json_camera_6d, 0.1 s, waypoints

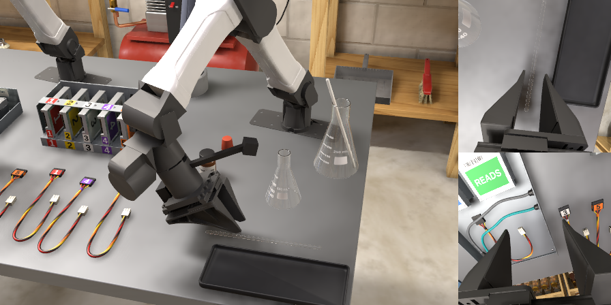R -537 -101 1183, 7 80 59, 91 19 -37, 75. L 14 115 986, 50 79 37, -25 54 -81, 27. Camera 701, -3 -82 -58
{"right": {"position": [-0.537, -0.101, 1.183], "rotation": [0.407, -0.568, 0.715, 0.910, 0.189, -0.368], "gripper": 0.075}, "left": {"position": [0.014, 0.115, 0.986], "rotation": [0.830, -0.309, -0.465, -0.251, 0.537, -0.805], "gripper": 0.027}}

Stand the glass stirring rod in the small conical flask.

{"right": {"position": [-0.537, -0.101, 1.183], "rotation": [0.407, -0.568, 0.715, 0.910, 0.189, -0.368], "gripper": 0.075}, "left": {"position": [0.015, 0.121, 0.992], "rotation": [0.827, -0.308, -0.471, -0.254, 0.543, -0.801], "gripper": 0.027}}
